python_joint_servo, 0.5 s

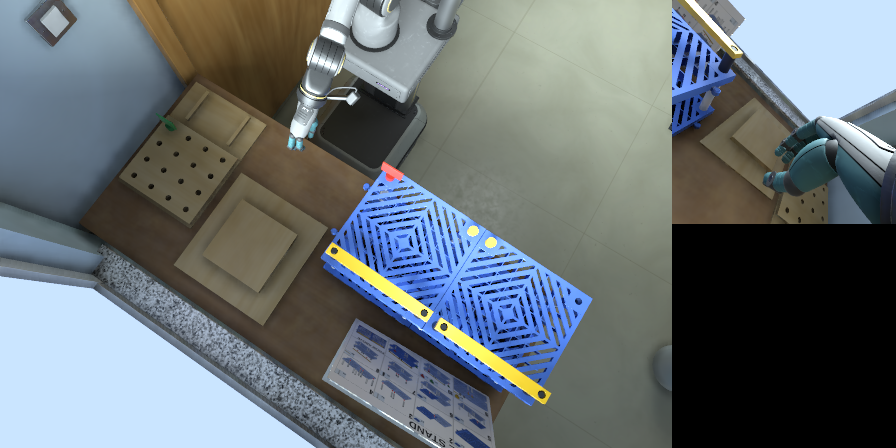R joints 4 3 18 104 -17 38 25, 512 88 325, 0 0 -100, 100 -4 0, 23, tips 13 21 105, 17 57 106, 3 57 106. Torso joints 572. Base. Camera 810 384 1264, -18 -13 -98, -57 83 -1
arm.servo_j([0.078, 0.056, 0.314, 1.818, -0.290, 0.664, 0.443])
arm.gripper.move(0.023)
arm.move_thumb(0.013, 0.021, 0.105)
arm.move_index(0.017, 0.057, 0.106)
arm.move_middle(0.003, 0.057, 0.106)
torso.move(0.572)
base.move(0.000, 0.000, 0.000)

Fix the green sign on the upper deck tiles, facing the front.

arm.servo_j([0.079, 0.054, 0.314, 1.821, -0.290, 0.662, 0.443])
arm.gripper.move(0.024)
arm.move_index(0.017, 0.056, 0.106)
arm.move_middle(0.003, 0.058, 0.106)
base.move(0.031, -0.086, -0.001)
